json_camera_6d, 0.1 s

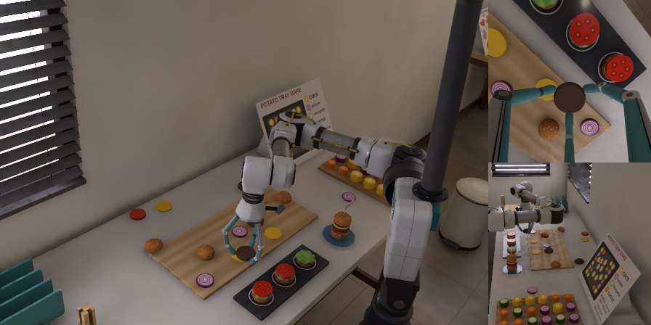R 5 266 1490, -9 83 55, -47 45 -76, 55, tips 0 -34 199, 30 16 200, -29 16 199. Base. Camera 1113, 9 -84 -54
{"arm": {"position": [0.005, 0.266, 1.490], "rotation": [0.876, 0.329, -0.352, -0.473, 0.445, -0.760], "gripper": 0.055, "thumb": [0.000, -0.034, 0.199], "index": [0.030, 0.016, 0.200], "middle": [-0.029, 0.016, 0.199]}, "base": [0.000, 0.000, 0.000]}

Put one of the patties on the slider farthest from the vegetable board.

{"arm": {"position": [0.038, 0.306, 1.439], "rotation": [0.877, 0.324, -0.354, -0.472, 0.444, -0.762], "gripper": 0.041, "thumb": [0.000, -0.032, 0.199], "index": [0.026, 0.014, 0.199], "middle": [-0.026, 0.015, 0.198]}, "base": [0.000, 0.000, 0.000]}
